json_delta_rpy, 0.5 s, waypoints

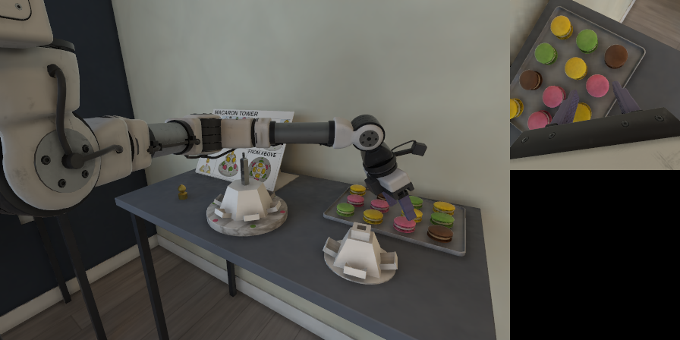R 763 -408 915, 25 -43 -87, -88 -48 -2, 62. Base. Camera 104 -311 1225, 87 38 -32, 39 -92 -5

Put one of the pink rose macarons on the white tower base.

{"arm": {"position": {"x": 4.5, "y": -15.2, "z": -44.2}, "rotation": {"roll": -0.1, "pitch": -0.1, "yaw": 0.1}}, "base": {"forward": -0.3, "left": -0.1, "turn_left": 0.0}}
